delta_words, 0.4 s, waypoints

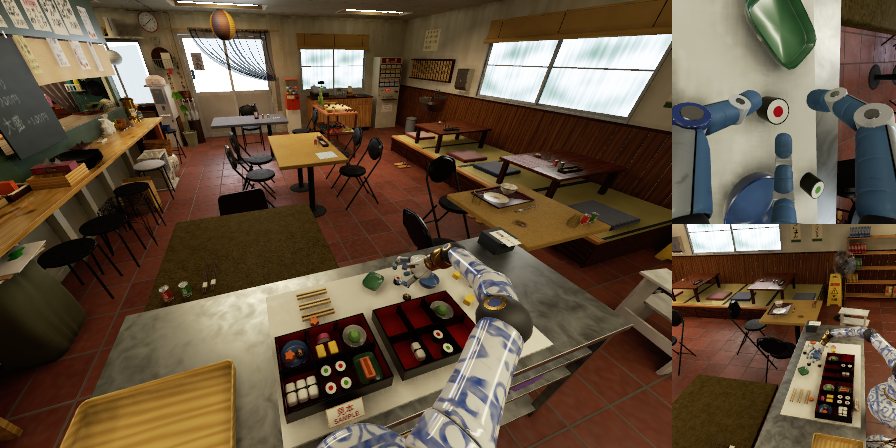R 256 720 735, -48 77 42, 27 -33 91, 47, tips 0 -31 147, 28 16 147, -27 15 147. Base. Camera 1599, 0 55 84, 100 0 0

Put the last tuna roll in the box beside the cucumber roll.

R left 7 down 21 away 22 ccw 1 open 1t500500500i500500500m500500500 B500500500
